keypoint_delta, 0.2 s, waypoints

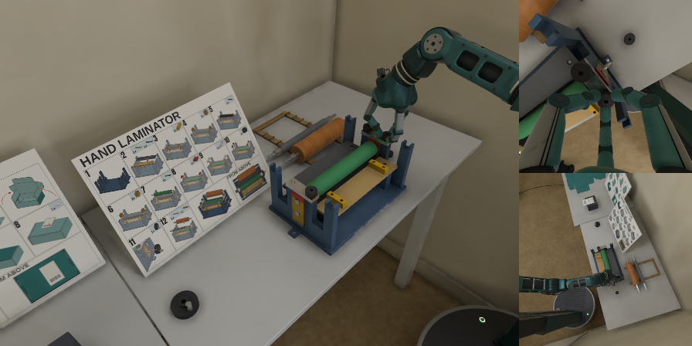R 282 543 741, 0 100 -1, 91 -1 -41, 19, tips 0 -17 150, 16 9 151, -16 9 151. Base. Camera 695, -5 66 75, 100 7 0

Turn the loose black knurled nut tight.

R500497500503500513497500488t500529481i464480469m536479469 B500500500
